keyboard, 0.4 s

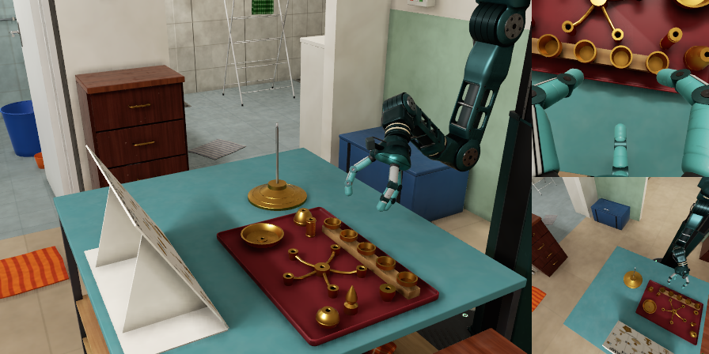R 248 569 1155, -38 88 -29, -16 24 96, 99, tips 0 -58 152, 50 29 152, -50 29 152. Base. Camera 677, 0 40 92, 100 1 0

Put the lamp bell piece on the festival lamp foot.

> d9 f25 s28 i10 e5 l16
